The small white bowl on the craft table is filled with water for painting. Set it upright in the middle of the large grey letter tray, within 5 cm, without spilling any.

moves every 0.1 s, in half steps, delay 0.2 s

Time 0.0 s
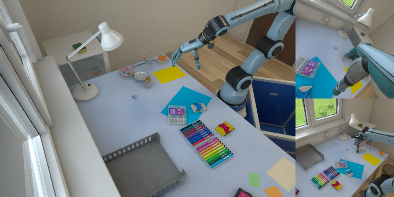C545 R554664481500600500403500524114t518487647i525624648m505625649r485625645l467623622e685591515

hold
R493502504500498500500
R484506513500496500500
R464516528500488500500
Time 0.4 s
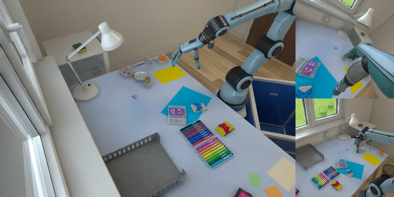C545 R554664481500600500403500524114t518487647i525624648m505625649r485625645l467623622e685591515

R441524548500478500500
R421532561500468500500
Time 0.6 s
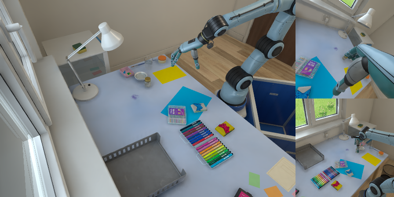C545 R551665482500600500402500521114t518487647i525624648m505625649r485625645l467623622e685591512

R412534570500460500500
R411536572501458502500
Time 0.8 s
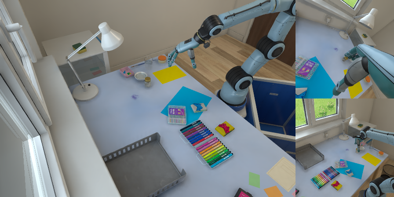C545 R546667487501600500401501513114t518487647i525624648m505625649r485625645l467623622e681589507

R413534571499456503500
R416532569501454504500
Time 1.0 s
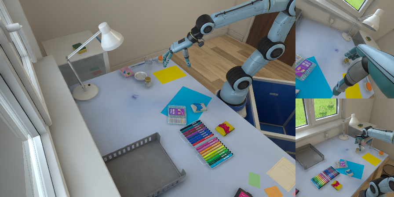C545 R539670492502600500400502501114t518487647i525624648m505625649r485625645l467623622e674587501

R419530567501454504500
R420532564501454504500
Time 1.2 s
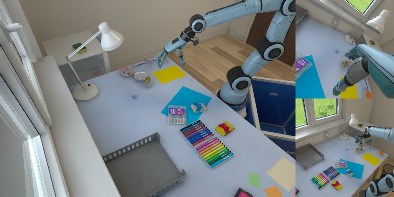C545 R534672496502600500400502492114t518487647i525624648m505625649r485625645l467623622e670586500

R423534562499454503500
R423536562499454503500
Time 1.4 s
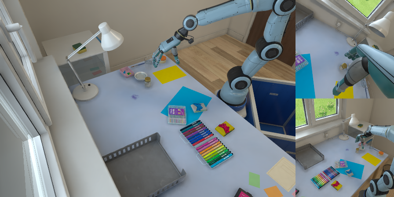C545 R527675501501600500402501479114t518487647i525624648m505625649r485625645l467623622e661585498

R423540562501454502500
R422544563501454502500
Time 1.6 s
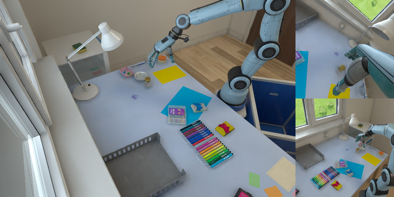C545 R521677506501600500406501466114t518487647i525624648m505625649r485625645l467623622e651585499

R419550562500452500500
R416560565498454501500
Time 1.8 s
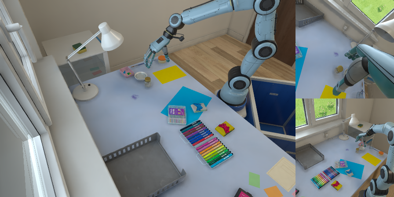C545 R513681513500600500413500452114t518487647i525624648m505625649r485625645l467623622e635586503

R415572567498456501500
R420584564498466501500
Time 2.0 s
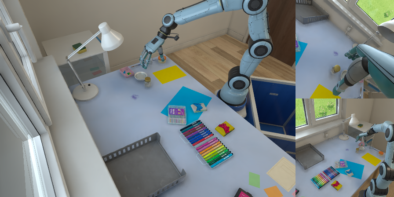C545 R506686518501600500420501440114t518487647i525624648m505625649r485625645l467623622e624588507

R431594555500476500500
R450588540
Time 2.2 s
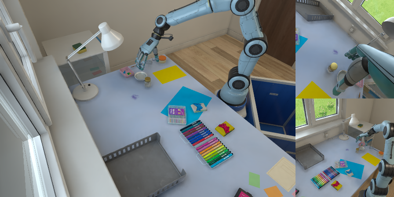C545 R501690522500600500426500433114t518487647i525624648m505625649r485625645l467623622e618590510

R470572524
R486546512
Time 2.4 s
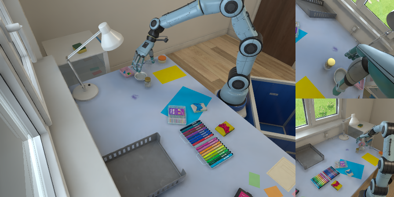C545 R496698526501600500430500429114t518487647i525624648m505625649r485625645l467623622e608594515

R494526506501500502500
R498510501
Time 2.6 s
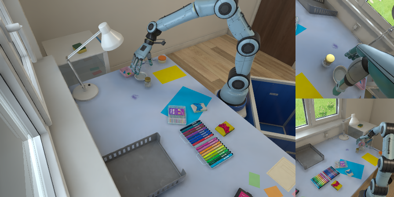C545 R493703528501600500431500428114t518487647i525624648m505625649r485625645l467623622e602597517

hold
hold
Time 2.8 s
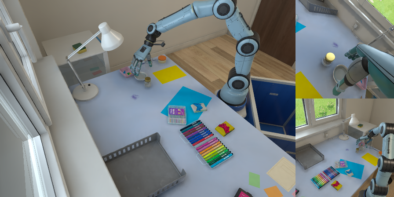C545 R493705528500600500431500428114t518487647i525624648m505625649r485625645l467623622e600598518

R500500500
R495508503t500503501i500496501m500496500r500496500l500497501
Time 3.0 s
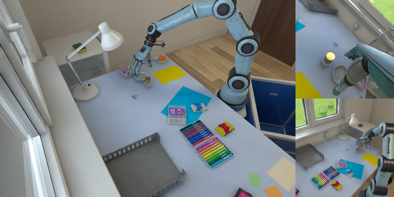C545 R493706528500600500431500428114t518487647i525624648m505625649r485625645l467623622e600598518

R490520507t500505501i500495501m500495500r500495500l500497502
R482544512i500496500m500495500r500495500
R478562517t500504501i500498500m500499500l500498501
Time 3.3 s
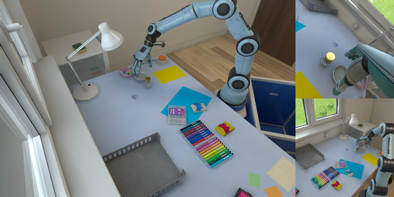C545 R492706528500600500431500428114t518489647i525621649m505622649r485623645l467621623e599598518

R479572516t500501500m500499500r500499500l500502499
R488570510l500499500
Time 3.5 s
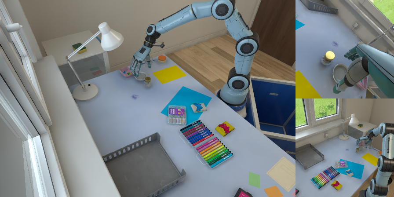C545 R491708529500600500431500428110t518492648i525619649m505620649r485620645l467620624e598599519

R493556504
R497540502
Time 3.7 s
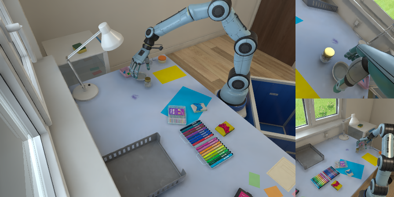C545 R490714531500600500431500428108t518493648i525618649m505620649r485619645l467620624e594602521

R500524500l501498501
R500512500
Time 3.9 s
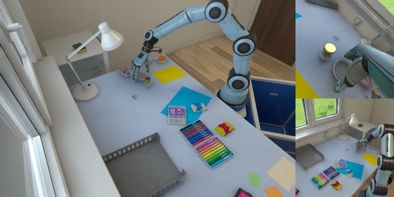C545 R489719531500600500431500428108t518493648i525618649m505619649r485619645l467619624e592604522

hold
R500500500t500501500i500499500m500498500r500498500l500485505
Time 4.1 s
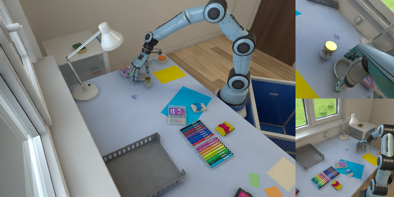C545 R489722531500600500431500428108t518493648i525618649m505619649r485619645l467618625e591605522

Rt500505500i500496500m500495500r500495500l500483505
Ri500496500m500495500r500495500l500486503
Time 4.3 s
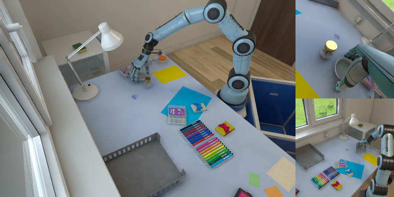C545 R489722531500600500431500428108t518493648i525618649m505619649r485619645l468617625e590605522

Rt500504500i500496500m500495500r500495500l500494500
Rt500504500i500496500m500495500r500495500l500496500
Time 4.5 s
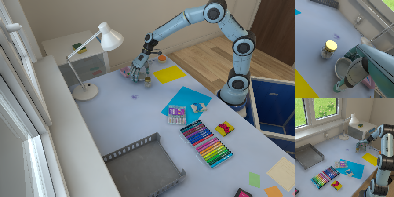C545 R489722531500600500431500428101t518497648i525615650m505616649r485616645l467602630e590605522

Rt500504500i500496500m500495500r500495500l500495500
Rt500504500i500496500m500495500r500495500l500495500
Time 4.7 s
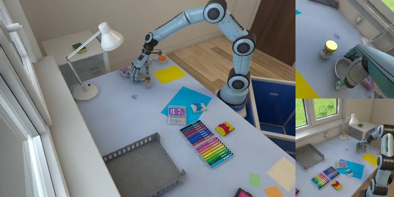C545 R489722531500600500431500428096t518499648i525613650m505613649r485613645l467598630e590605522

Rt500504500i500496500m500495500r500495500l500495500
Rt500504500i500496500m500495500r500495500l500495500
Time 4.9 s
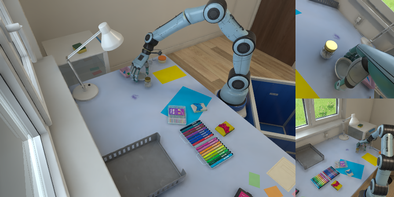C545 R489722531500600500431500428090t518502648i525610649m505609649r485609645l467595630e590605522

Rt500504500i500496500m500495500r500495500l500495500
Rt500504500i500496500m500495500r500495500l500495500
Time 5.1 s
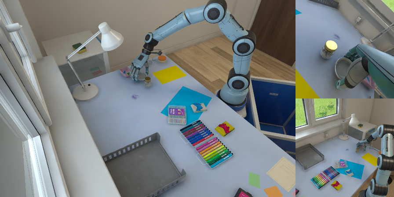C545 R489722531500600500431500428085t518504648i525607649m505606649r485606645l467592630e590605522

Rt500499500i500496500m499500500r500495500l500495500
Ri500496500m500501500r500495500l500495500
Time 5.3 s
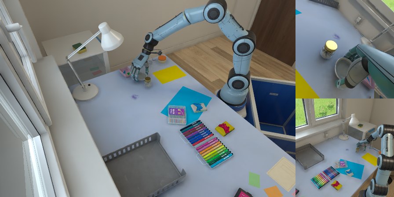C545 R489722531500600500431500428081t518506648i525605649m505604649r485604645l467589630e590605522

Ri500496500r500495500l500495500
Rt500506500i500499500m500498500r500499500l500517500
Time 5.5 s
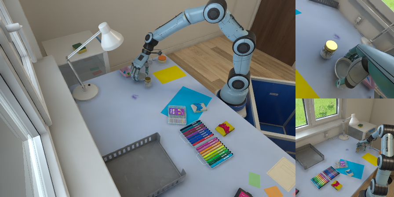C545 R489722531500600500431500428080t518505648i525602649m504604649r485599645l467585630e590605522

Rt500512500i500499500m500497500r500501500
Rt500516500i500496500m500496500r500501500
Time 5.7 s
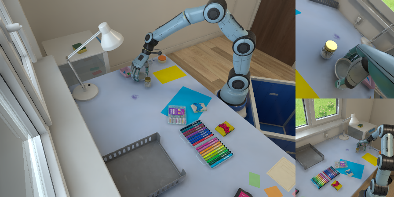C545 R489722531500600500431500428081t518504648i525601649m505604649r485597645l467582630e590605522

Rt500513500i500494500r500498500
Rt500513499i500491499m500493499r500497500l500499500
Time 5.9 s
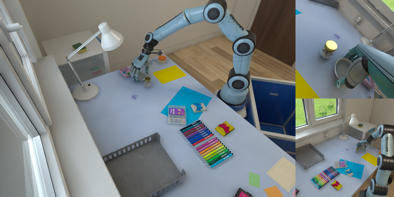C545 R489722531500600500431500428077t518508648i525602649m505604649r485599645l467599630e590605522

Rl500498500
Ri500492500r500497500
